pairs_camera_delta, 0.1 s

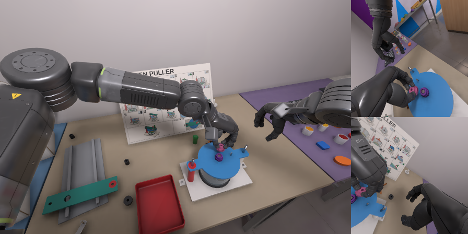R 288 44 482, 0 72 70, -8 -69 71, 42, tips 15 18 124, 24 75 125, 6 75 126, -10 40 66, -21 39 59. L 153 92 499, 5 74 67, -98 16 -11, 9, tips 16 -34 124, 24 -59 125, 6 -58 125, -10 -43 56, -22 -41 51. Base. Camera 546, 0 -75 -66

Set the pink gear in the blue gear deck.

R: position x=+0 y=+0 z=+0 grip=+1 thumb thumb_x=+0 thumb_y=+0 thumb_z=+0 index index_x=+0 index_y=+0 index_z=+0 middle middle_x=+0 middle_y=+0 middle_z=+0 ring ring_x=+0 ring_y=+0 ring_z=+0 little little_x=+0 little_y=+0 little_z=+0 | L: position x=+0 y=+1 z=+2 grip=-9 thumb thumb_x=+1 thumb_y=-7 thumb_z=-2 index index_x=-1 index_y=+6 index_z=-2 middle middle_x=+0 middle_y=+2 middle_z=-1 ring ring_x=+0 ring_y=+0 ring_z=+0 little little_x=+1 little_y=+0 little_z=+1 | base forward=+0 left=+0 turn_left=+0.0
